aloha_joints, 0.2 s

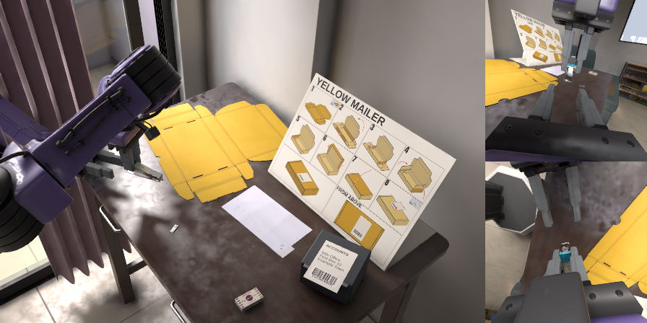R joints 108 -2 51 91 -51 -62 -20, 430 50 109, -1 0 -100, 91 42 -1, 18. L joints 40 60 83 100 50 -50 21, 406 108 69, 42 -91 0, -91 -42 0, 40. Torso joints 775. Base. Camera -12 -823 957, 51 54 -67, 73 -69 0
[0.692, 1.054, 1.445, 1.738, 0.879, -0.869, 0.365, 0.43, 1.882, -0.035, 0.896, 1.581, -0.887, -1.078, -0.346, 0.19, 0.775, 0.000, 0.000, 0.000]

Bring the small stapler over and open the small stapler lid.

[0.695, 1.023, 1.451, 1.729, 0.885, -0.843, 0.347, 0.34, 1.868, -0.072, 0.912, 1.545, -0.882, -1.086, -0.333, 0.13, 0.776, 0.000, 0.000, 0.000]
